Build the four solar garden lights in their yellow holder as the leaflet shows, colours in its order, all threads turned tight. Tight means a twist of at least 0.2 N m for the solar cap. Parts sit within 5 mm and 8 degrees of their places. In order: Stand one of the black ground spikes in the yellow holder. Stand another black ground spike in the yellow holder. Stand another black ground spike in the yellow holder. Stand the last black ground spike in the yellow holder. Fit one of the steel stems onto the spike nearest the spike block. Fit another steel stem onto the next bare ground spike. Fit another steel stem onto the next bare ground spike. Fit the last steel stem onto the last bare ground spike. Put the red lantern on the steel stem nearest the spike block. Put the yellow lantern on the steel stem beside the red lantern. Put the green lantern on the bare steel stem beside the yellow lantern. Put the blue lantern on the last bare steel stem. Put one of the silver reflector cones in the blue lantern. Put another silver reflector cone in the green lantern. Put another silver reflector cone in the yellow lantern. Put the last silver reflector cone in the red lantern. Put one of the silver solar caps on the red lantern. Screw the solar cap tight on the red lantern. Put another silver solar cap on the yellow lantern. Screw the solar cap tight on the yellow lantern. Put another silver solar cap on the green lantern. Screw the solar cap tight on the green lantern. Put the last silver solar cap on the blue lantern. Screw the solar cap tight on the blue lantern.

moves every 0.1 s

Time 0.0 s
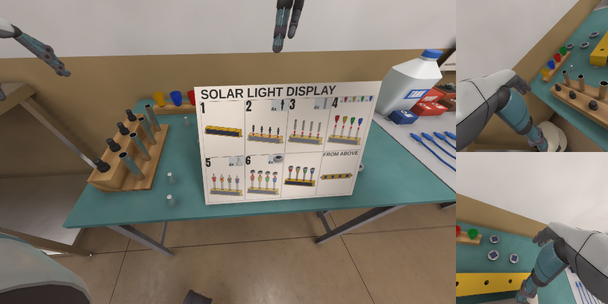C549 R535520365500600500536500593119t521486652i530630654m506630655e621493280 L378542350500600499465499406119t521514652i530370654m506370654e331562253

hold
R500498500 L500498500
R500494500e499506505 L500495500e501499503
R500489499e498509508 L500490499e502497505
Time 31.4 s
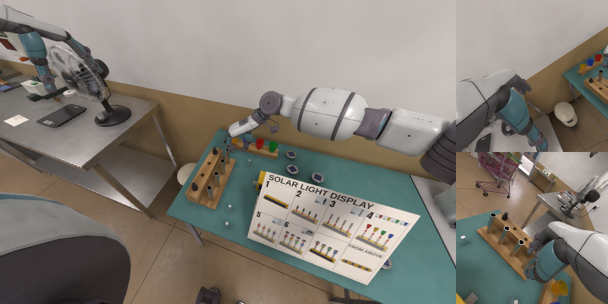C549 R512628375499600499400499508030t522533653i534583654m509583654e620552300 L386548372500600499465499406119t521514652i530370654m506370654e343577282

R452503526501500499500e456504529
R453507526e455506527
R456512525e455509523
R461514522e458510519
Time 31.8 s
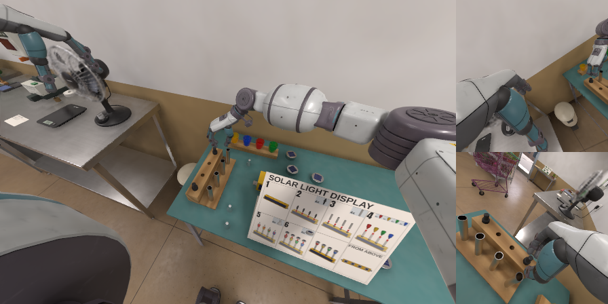C549 R492631386500600499400500507030t522533653i534583654m509583654e600555312 L387548372501600499465500406119t521514652i530370654m506370654e343577282

R472518515
R483520509
R494513505
R499504501
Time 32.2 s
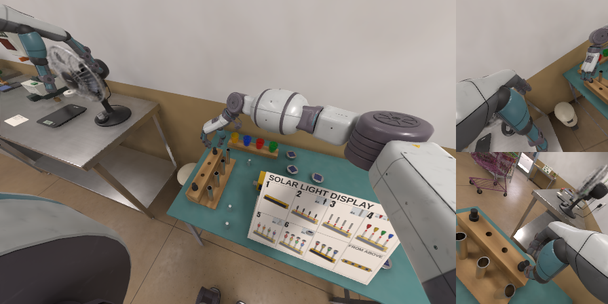C549 R485637390500600500400500508030t522533653i534583654m509583654e590560315 L386548372501600499465500406119t521514652i530370654m506370654e343577282

hold
hold
hold
hold
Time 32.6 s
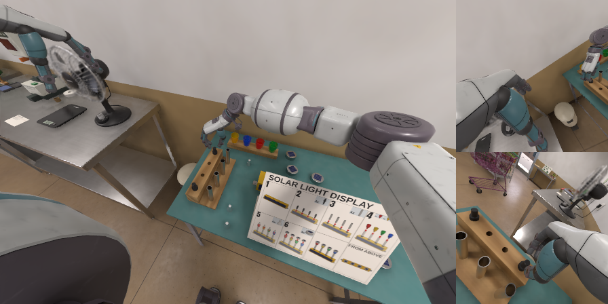C549 R485637390500600500400500508030t522533653i534583654m509583654e590560315 L386548372501600499465500406119t521514652i530370654m506370654e343577282

R500509501t500503500i500497500m500497500
R500516501t500504499i500499500m500499500
R500520500t500508498i499498499m500497499
R500517501t500501500i500499500m500499500e496506500
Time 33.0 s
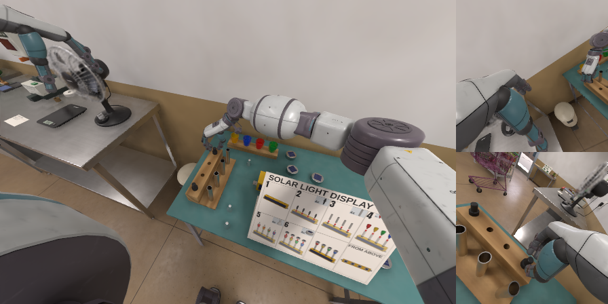C549 R485644390500600500400500508022t522538652i533581654m509581654e589564315 L386548372501600499465500406119t521514652i530370654m506370654e343577282

R500511500t500502500i500499500m500499500e497502501
Rt500505499i500497500m500497499e499500501
Rt500498500i500500501m500500501
R500500500t500500501i500497501m500497501
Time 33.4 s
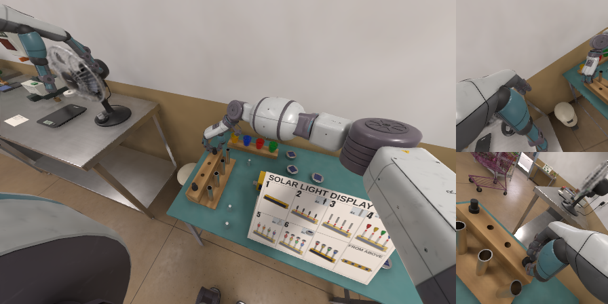C549 R485646390500600500400500508020t522539652i534580655m509580654e588564315 L386548372501600499465500406119t521514652i530370654m506370654e343577282

Rt500500501i500496500m500497501
Ri500494500m500495500
Rt500504500i500494500m500494500
Rt500504500i500495500m500495500
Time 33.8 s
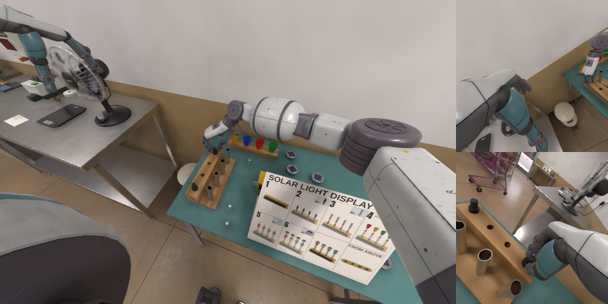C549 R485646390500600500400500508013t522540653i534574655m509574655e588564315 L386548372501600499465500406119t521514652i530370654m506370654e343577282

Rt500499500i500499500m500494500
Rm500494500
Rm500494500
Rt500502499i500497499m500499499
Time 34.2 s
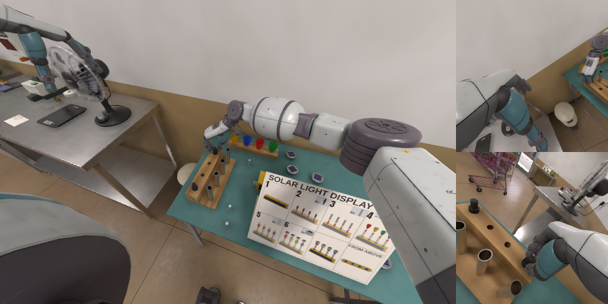C549 R485646390500600500400500508011t522539653i534574655m509567655e588564315 L386548372501600499465500406119t521514652i530370654m506370654e343577282

Rt500507498i499495498m500499498
Rt501510498i499494498m500498498
hold
R500491500
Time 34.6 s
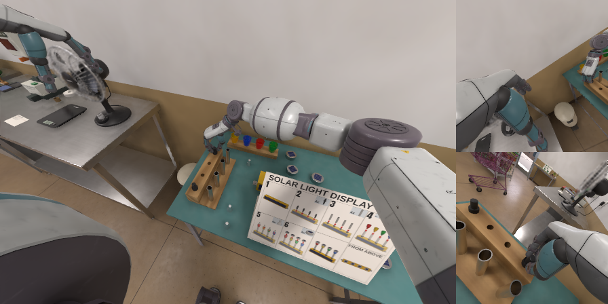C549 R485645390500600500400500508008t521542653i534573655m509567654e588564315 L386548372501600499465500406119t521514652i530370654m506370654e343577282

R500476500t501507498
R500463500
R501460500i499494498e506475502
R504459498e509473501
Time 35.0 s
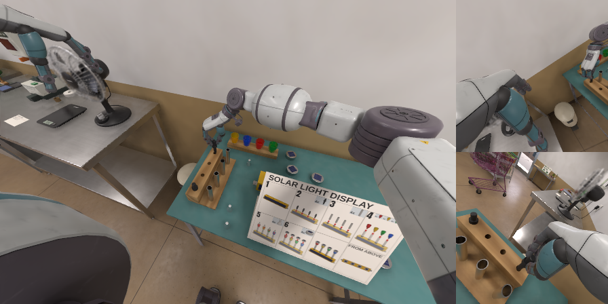C549 R486630390500600501400500508007t521542653i534573655m509566653e591557316 L386548372501600499465500406119t521514652i530370654m506370654e343577282

R511456495499501500500e516473497
R521459489e527476491
R533464484t502508498i498493498e536478485
R540473479500501500500t503509498i498492498e542484479
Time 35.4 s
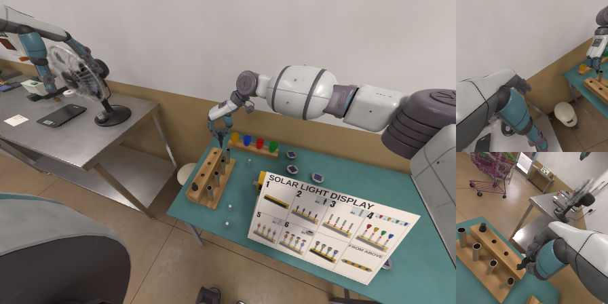C549 R496614384500600501400500509006t520543652i534573655m509565653e602546312 L386548372501600499465500406119t521514652i530370654m506370654e343577282

R545479478t503510497m500499499e544487475
R546486476499501501500i498490497m500498499e543492473
R547490476t503510498e543495470
R548493476e541496469
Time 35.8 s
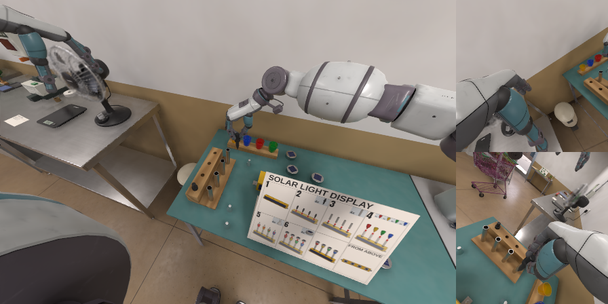C549 R516608374499600501401499510005t521543653i534573655m509564652e621542300 L386548372501600499465500406119t521514652i530370654m506370654e343577282

R548495476499501500500e539498467
R548498475e537500465
R549498475499501500500e535500463
R549501475e533502462
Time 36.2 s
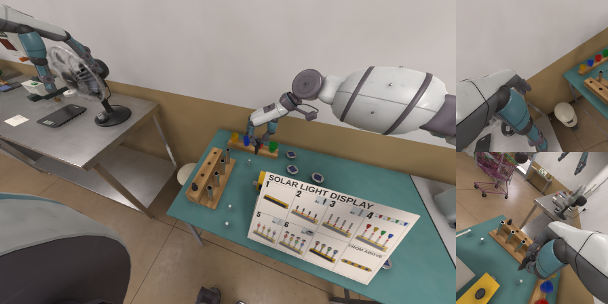C549 R536606364499600501401499512005t521543653i534573655m509564652e637541285 L386548372501600499465500406119t521514652i530370654m506370654e343577282

R548503475499501500500e531502461
R548505475e529503460
R548506476499501500500e527504459
R548507476e524504460
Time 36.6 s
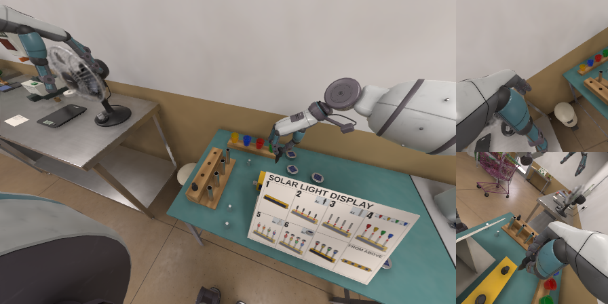C549 R557608353498600501401498514005t521543653i534573655m509564652e650542267 L386548372501600499465500406119t521514652i530370654m506370654e343577282

R548507476499501500500e522504459
R547509476e520504458
R547511476499501500500e518504459
R546514476e516505460
